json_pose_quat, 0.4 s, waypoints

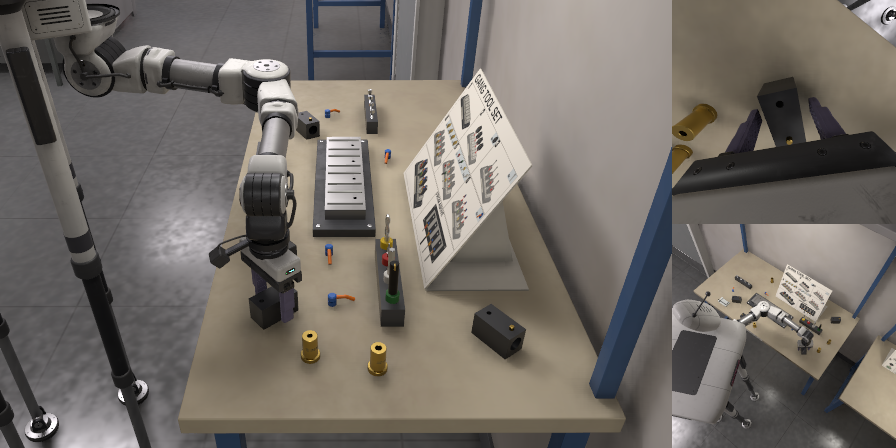R 401 -549 887, 0 0 -100, -25 97 0, 66. Base. Camera 159 -1310 1610, 35 74 -57, 90 -43 0
{"arm": {"position": [0.401, -0.549, 0.887], "rotation": [0.002, -0.128, 0.992, 0.001], "gripper": 0.066}, "base": [0.000, 0.000, 0.000]}

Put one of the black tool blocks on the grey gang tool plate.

{"arm": {"position": [0.401, -0.549, 0.888], "rotation": [0.003, -0.128, 0.992, 0.002], "gripper": 0.024}}
